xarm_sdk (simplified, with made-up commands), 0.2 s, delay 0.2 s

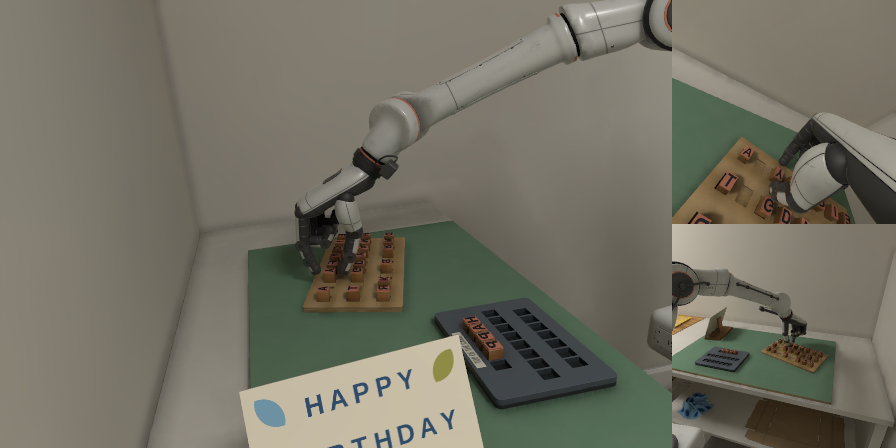R 688 -351 55, 3 -2 -100, 91 -42 4, 16, tips 21 40 177, 21 92 179, 9 62 105, -14 57 94, -30 55 84. Base. Camera 890 456 431, -25 -91 -34, -95 30 -9
arm.set_servo_cartesian([688.3, -350.6, 54.5, 178.0, 0.0, 64.9])
arm.set_gripper_position(98)
arm.move_thumb(21.0, 39.7, 176.8)
arm.move_index(21.5, 91.6, 178.7)
arm.move_middle(9.0, 61.9, 105.2)
arm.move_ring(-13.9, 57.2, 94.1)
arm.move_little(-30.4, 55.3, 84.2)
base.move(0.0, 0.0, 0.0)

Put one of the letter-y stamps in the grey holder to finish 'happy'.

arm.set_servo_cartesian([688.9, -350.8, 47.5, 177.7, 0.0, 64.9])
arm.set_gripper_position(16)
arm.move_thumb(21.1, 48.3, 176.8)
arm.move_index(22.8, 79.8, 178.7)
arm.move_middle(8.8, 62.3, 105.5)
arm.move_ring(-13.9, 57.2, 93.7)
arm.move_little(-30.1, 55.0, 83.8)
